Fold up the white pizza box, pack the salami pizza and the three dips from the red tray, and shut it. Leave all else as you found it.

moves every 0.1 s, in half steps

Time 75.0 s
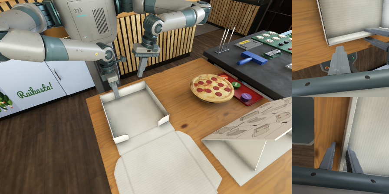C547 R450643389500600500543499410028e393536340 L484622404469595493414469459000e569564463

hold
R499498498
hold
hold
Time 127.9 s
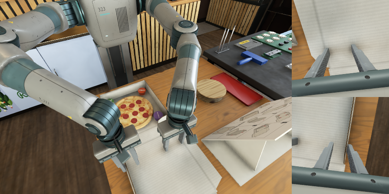C547 R477638292510599490409505459040e399540336 L520645313500600500409500459065e536565396

R485542496488500527500 L523456512499502503500
R492536501 L552452519496504506503
R498530505e529516501 L573462528495506509500
R500530504e520520500 L577472528496506511500
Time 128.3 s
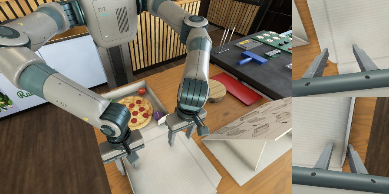C547 R476644291501599485409495459040e405541336 L528638316497600498408497461070e545562400

R501522502 L556480519
hold
L510498502
hold
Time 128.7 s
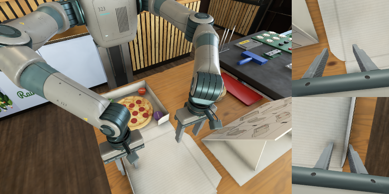C547 R476644291502599485409496459040e406541336 L533636318494600498408494462070e552561403

hold
hold
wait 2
L502502499
hold
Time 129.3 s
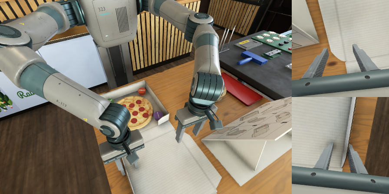C547 R476644291502599486409496459040e406541336 L534636317495600498408494462070e551561403

L502502499
hold
hold
L505500502
L508504503
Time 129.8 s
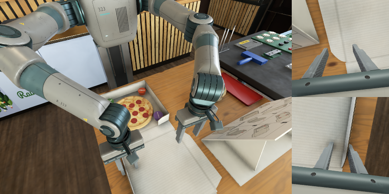C547 R476644291502599486409496459040e406541336 L534636317495600498408494462070e551561402

L508526503
L505546502
L503548503
L501536502
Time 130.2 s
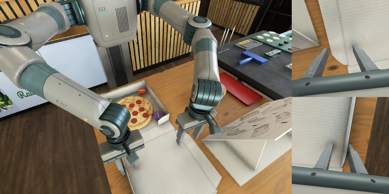C547 R476644291502599486409496459040e406541336 L535643318494600498408494462070e551564403

L501524502
L500518500
L492512497
L482506493
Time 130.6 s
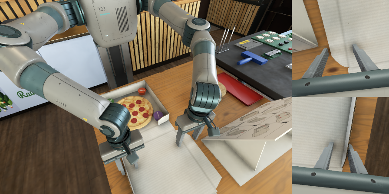C547 R476644291502599486409496459040e406541336 L535645317495600498408495462071e550566402

L474506489
L468506486496500502500
L474504489486500497500
L479502492473500492500
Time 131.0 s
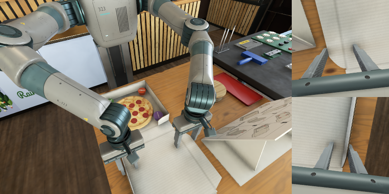C547 R476644291501599486409495459039e406541336 L533645316498600497408497461072e548566402

L481500495461500491500
L481500497457500490500
L481496497457496497500
L481492497463494505500
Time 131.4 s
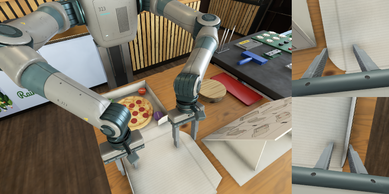C547 R476644291501599485409495459039e406541336 L533644316507596472409495460072e562565410

L481488497471494519500
L481486497479496527500
L482482499484500529500
L482480499489502524500
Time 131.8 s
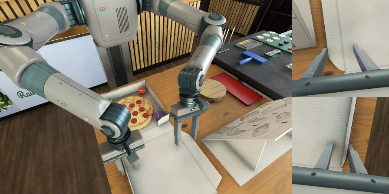C547 R476644291501599486409495459039e406541336 L533642316498592461411481459072e571567417

L482476499
L482472499
L479470496499500509500
L474468496503502507493
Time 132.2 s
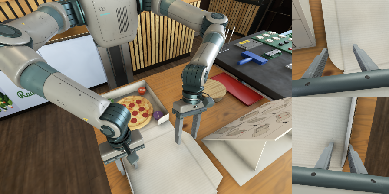C547 R476644291501599486409495459039e406541336 L533639316494591460412476459072e574567419

L468470492506502508500
L460470489508504509486
L456478484513504510500
L454490483518506507489
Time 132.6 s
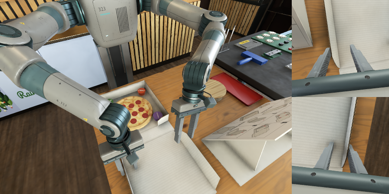C547 R475644291501599485409495459039e406541336 L529634314491593465412476459046e571564416

L456502484520506507500
L463512485521506504493
L464520487517504504500
L464532487512504503500
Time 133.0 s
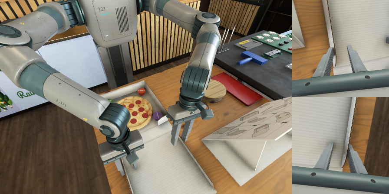C547 R475644291501599485409495459039e406541336 L525635312489596476411480459040e561563408

L469542489
L476550491
L485546496
L493540499
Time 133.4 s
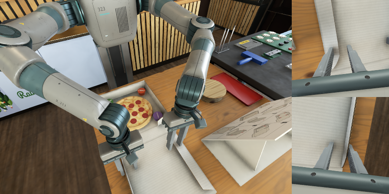C547 R475644291502599485409495459039e406541336 L520641310488597479411480460039e555566405

L499530503
hold
hold
hold
Le497498497
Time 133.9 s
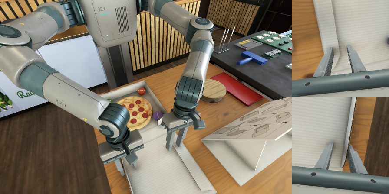C547 R475644291502599485409495459039e406541336 L520642310488597478411480460038e554567405

Le498480494
Le497468493
Le493462490
L504518505e492464491
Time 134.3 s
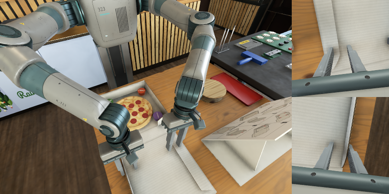C547 R475644291501599485409495459039e406541336 L520642310487597478411479460038e554561404

Le490462491
Le486466488
Le485466489
hold
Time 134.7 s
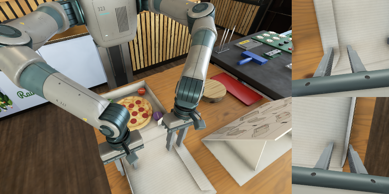C547 R475644291501599485409495459039e406541336 L520642310487597478411479460038e553553403

hold
hold
hold
L504516505
L503504503
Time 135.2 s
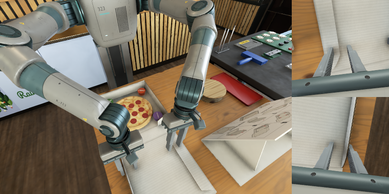C547 R475644291501599485409495459039e406541336 L520642310488597478411480460038e552551402

L503490503
L511476506503500497500
R506516504 L522466510506500489500
R508492503 L532468514508500483500
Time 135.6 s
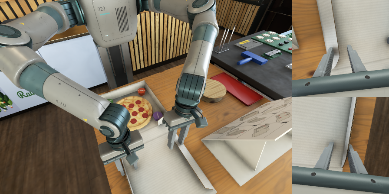C547 R475644291501599486409495459039e406541336 L521639311490597480410482459039e552549402

R510462502500498500500 L538480518509500481483
R504424500503498492500 L549506518510500478500
R495394498507500482492 L552526519509500476500
R472410495512502473500e417478499 L539526516507500482500
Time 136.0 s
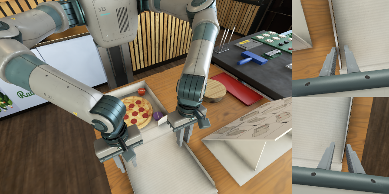C547 R477635290505599487409499458032e402537336 L529639313501599486409495459022e550546402

R454444489519502468493 L519516509
R442474481523502466500
R442486481523502466500
R458490488516502476500
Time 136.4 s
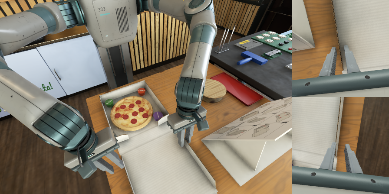C547 R468628287523597499410521461025e385539336 L531642314506599488409500459022e549547401

R478492494509502485500
hold
R499498503 L502498506500500500478
hold
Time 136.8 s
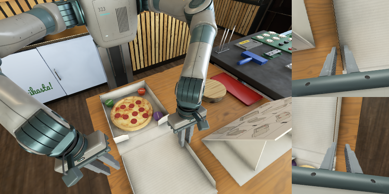C547 R465627286529596502412528462025e380541336 L532642314506599488409500459005e549547401

hold
L499498503
hold
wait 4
L500498504
